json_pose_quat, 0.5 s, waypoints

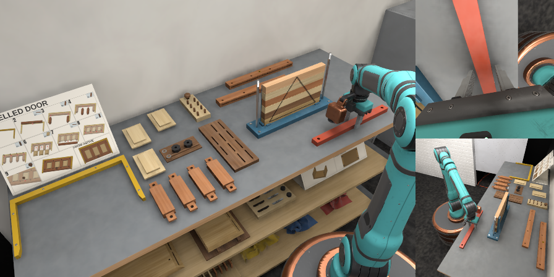R 495 -255 23, 0 0 -100, -99 -14 0, 46. Base. Camera -309 616 915, 72 -22 -66, -35 -93 -8
{"arm": {"position": [0.495, -0.255, 0.023], "rotation": [0.000, -0.755, 0.655, 0.002], "gripper": 0.046}, "base": [0.000, 0.000, 0.000]}

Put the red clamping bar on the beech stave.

{"arm": {"position": [0.495, -0.255, 0.016], "rotation": [0.000, -0.754, 0.656, 0.000]}}
